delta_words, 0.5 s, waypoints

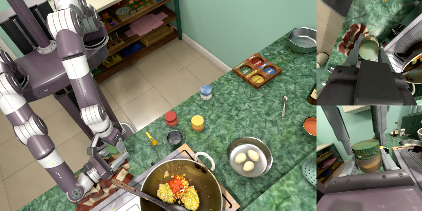R -298 860 433, 72 1 69, 69 0 -72, 63. L -305 815 428, 0 100 -1, 87 0 -49, 57. Base. Camera 1050, -13 80 59, 99 16 0

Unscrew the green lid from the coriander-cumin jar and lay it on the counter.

R right 1 tipaway 0 close 8 L left 1 up 7 ccw 16 close 10 B500500500
